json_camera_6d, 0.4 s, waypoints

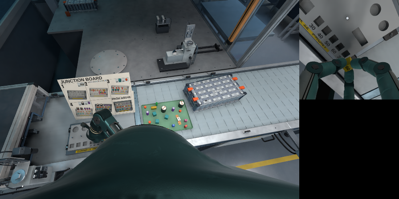R -268 229 747, 1 50 87, 83 -49 27, 10, tips 0 -14 152, 10 6 151, -12 7 152. Base. Camera 843, 0 -50 -87
{"arm": {"position": [-0.268, 0.229, 0.747], "rotation": [-0.556, -0.719, 0.416, 0.831, -0.487, 0.269], "gripper": 0.010, "thumb": [0.000, -0.014, 0.152], "index": [0.010, 0.006, 0.151], "middle": [-0.012, 0.007, 0.152]}, "base": [0.000, 0.000, 0.000]}

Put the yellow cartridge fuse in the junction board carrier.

{"arm": {"position": [-0.295, 0.239, 0.752], "rotation": [-0.636, -0.669, 0.384, 0.772, -0.552, 0.316], "gripper": 0.000, "thumb": [0.000, -0.008, 0.149], "index": [0.008, 0.004, 0.150], "middle": [-0.005, 0.001, 0.148]}, "base": [0.000, 0.000, 0.000]}
